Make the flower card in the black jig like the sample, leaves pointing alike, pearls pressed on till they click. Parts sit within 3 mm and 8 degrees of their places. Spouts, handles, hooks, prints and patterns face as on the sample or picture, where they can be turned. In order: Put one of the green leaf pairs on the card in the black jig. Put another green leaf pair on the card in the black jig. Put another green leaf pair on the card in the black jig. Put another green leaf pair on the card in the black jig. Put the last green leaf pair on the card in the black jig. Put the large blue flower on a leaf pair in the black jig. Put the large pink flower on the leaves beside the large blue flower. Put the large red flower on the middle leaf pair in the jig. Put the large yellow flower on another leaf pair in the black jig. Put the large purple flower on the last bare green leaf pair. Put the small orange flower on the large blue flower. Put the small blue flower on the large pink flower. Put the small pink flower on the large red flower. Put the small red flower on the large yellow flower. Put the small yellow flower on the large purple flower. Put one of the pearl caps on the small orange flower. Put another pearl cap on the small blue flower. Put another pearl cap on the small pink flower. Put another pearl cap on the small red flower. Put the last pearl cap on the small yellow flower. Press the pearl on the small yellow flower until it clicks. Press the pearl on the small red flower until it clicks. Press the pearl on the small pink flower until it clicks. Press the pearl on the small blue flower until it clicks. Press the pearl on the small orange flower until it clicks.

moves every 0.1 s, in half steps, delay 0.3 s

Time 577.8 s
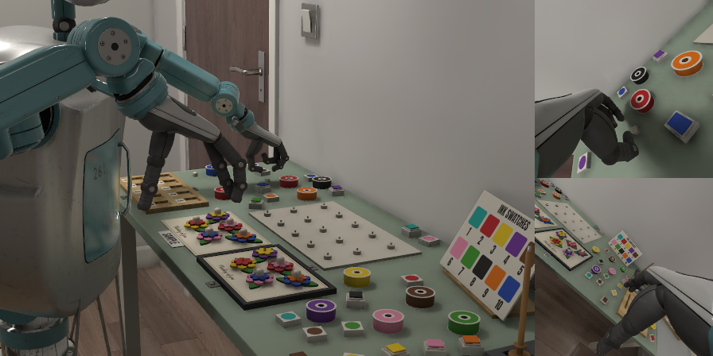C516 R477573499500600500591500542096t515488623i521606624m504606625e400551452 L499633746500600500409500459013t517473607i517434608m507457574e416549722

L500516500
L500512500
hold
hold
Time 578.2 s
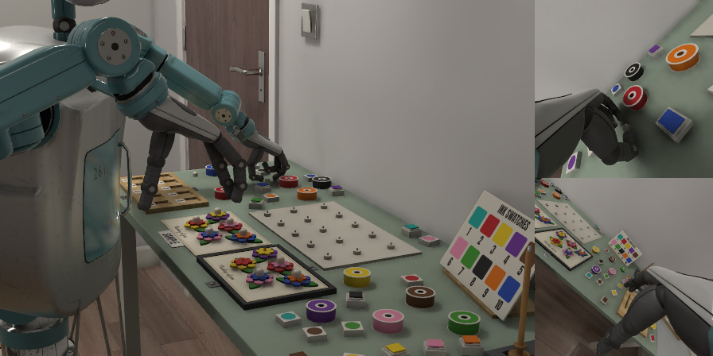C516 R477573499500600500591500542096t515488623i521606624m504606625e400551452 L500638745500600500409500458013t517473607i517434608m507457574e418550722

hold
Lt500494500i500505500
hold
Li501505500
Li501505500
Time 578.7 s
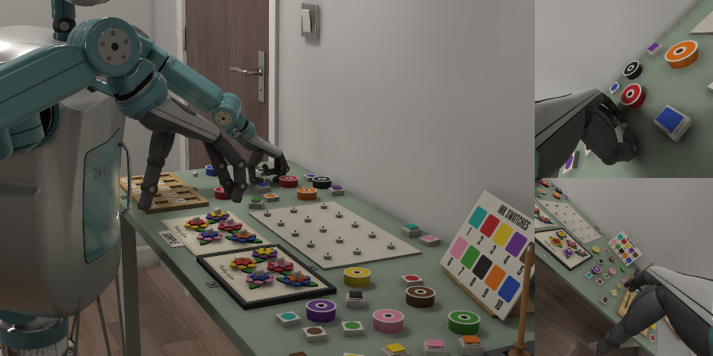C516 R477573499500600500591500542096t515488623i521606624m504606625e400551452 L500639745500600500409500458012t517473607i517434608m507457574e419550722

Li500505500
Lt500501500i500501500
L500502500t500503499i500500499m500500499
hold
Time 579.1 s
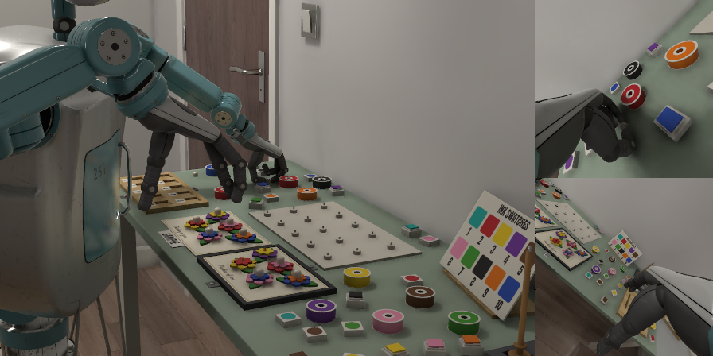C516 R477573499500600500591500542096t515488623i521606624m504606625e400551452 L500639745500600500409500458004t517467607i518440608m507457574e419550722

Lt500499499i500502499m500500498
hold
L500498500
hold
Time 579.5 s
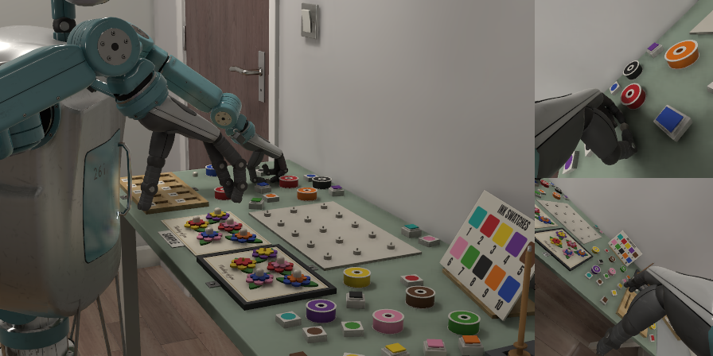C516 R477573499500600500591500542096t515488623i521606624m504606625e400551452 L500639745500600500409500458006t517470606i518441607m507457573e419550722

L500494500
L500488500
L500480500
L500472500
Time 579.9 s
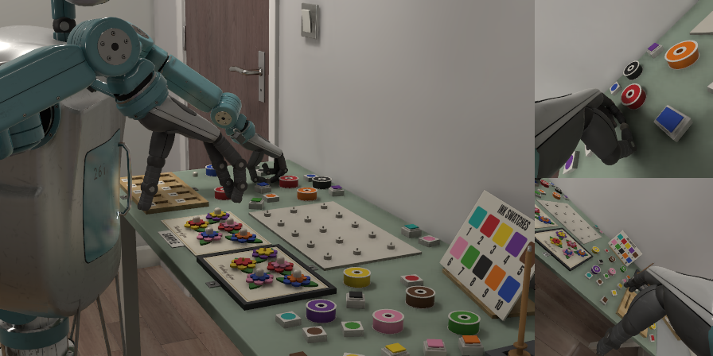C516 R477573499500600500591500542096t515488623i521606624m504606625e400551452 L500639745500600500409500458004t517468606i518442608m507457572e419550722

L500458494500504500500
L503442482500510500500e472490497
L507438460500518502500e472494497
L512444438500524500500
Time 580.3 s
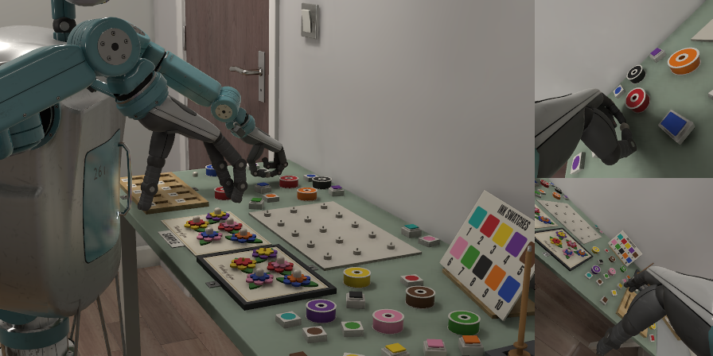C516 R477573499500600500591500542096t515488623i521606624m504606625e400551452 L500634745500600500409500458004t517468606i518442608m507457572e417549722

L513460422500528500500
L513480414498528500500
L513494410498528500500
L513500408500528500500
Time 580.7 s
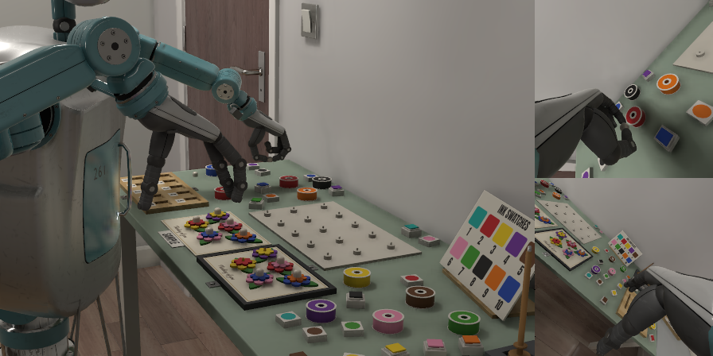C516 R477573499500600500591500542096t515488623i521606624m504606625e400551452 L501622736500600501404500471004t517468606i518442608m507457572e412547721

L511500408500530500500
L511500406498530502500
L509500406498528502500
L507502406500528500500
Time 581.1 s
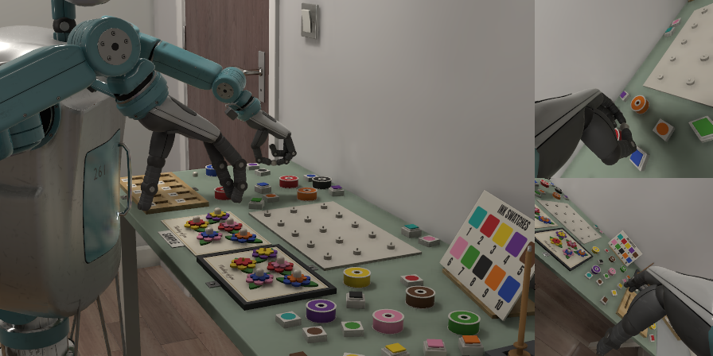C516 R477573499500600500591500542096t515488623i521606624m504606625e400551452 L504621717500600501400500492004t517468606i518442608m507457572e412546721

L503502406500528500500e522516503
L501500406498528500500
L501500404498528500500
L499500404500528500500
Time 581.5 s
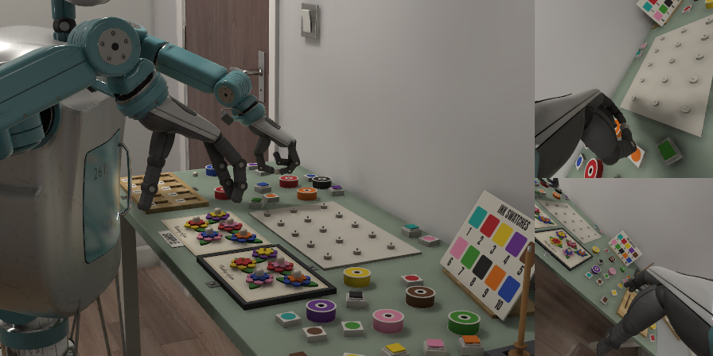C516 R477573499500600500591500542096t515488623i521606624m504606625e400551452 L506621697500600501401499513004t517468606i518442608m507457572e417548722

L495500404500528500500
L493500402498528500500
L491500402498528500500
L489500402498530500500
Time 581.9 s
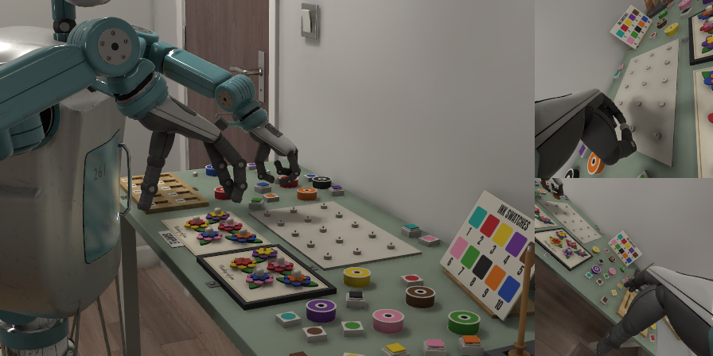C516 R477573499500600500591500542096t515488623i521606624m504606625e400551452 L506621677500600501405500532004t517468606i518442608m507457572e423551722

L485500399500530500500
L483500399500528500500
L482500397500528500500
L482500397498528500500
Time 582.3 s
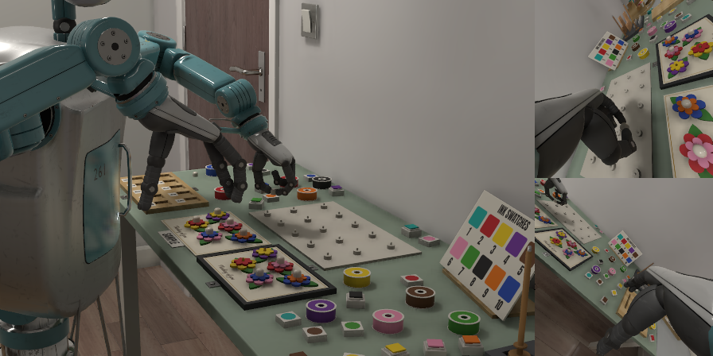C516 R477573499500600500591500542096t515488623i521606624m504606625e400551452 L504621657500600500414500551004t517468606i518442608m507457572e434555721

L480500397498528500500e581524463
L478500397500528500500e583524459
L478506397500528500500
L474516395500528502500
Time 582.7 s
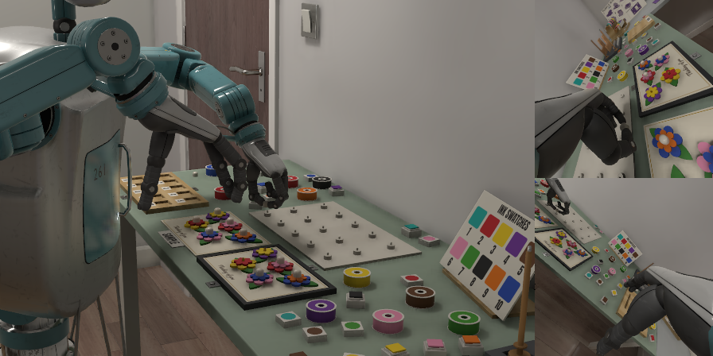C516 R477573499500600500591500542096t515488623i521606624m504606625e400551452 L500621635500600500427500568004t517468606i518442608m507457572e448561717

L473526399500528500500
L475538403500528500500
L480534427498522500500
L491518466
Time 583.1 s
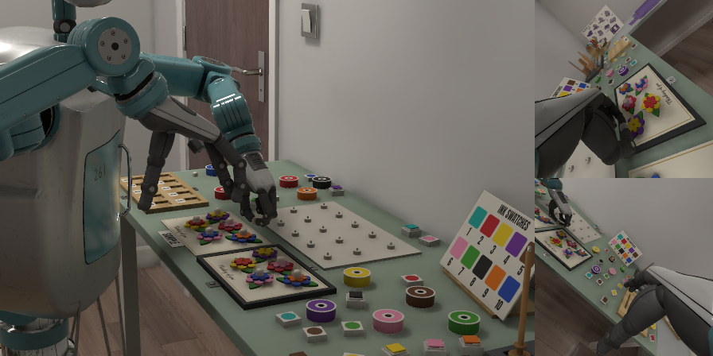C516 R477573500500600500591500542096t515488623i521606624m504606625e400551452 L495623613499600501442499581004t517468606i518442608m507457572e466567706

L498504492
L500500500500500500500
hold
L500502498500502500500
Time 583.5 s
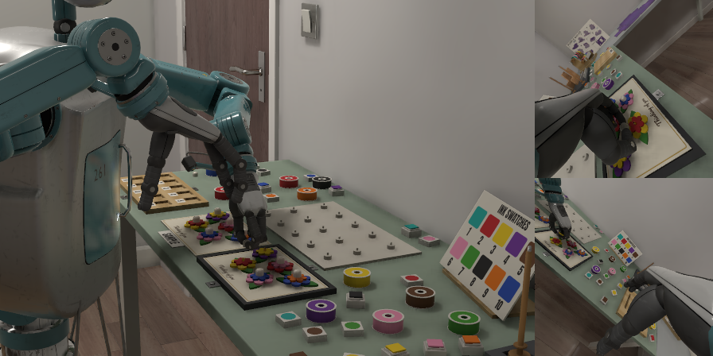C516 R477573499500600500591500542096t515488623i521606624m504606625e400551452 L492628601500600500452500588004t517468606i518442608m507457572e476575695

L494508488500508500500
L491514476500514500500
L493512480
Le506498494
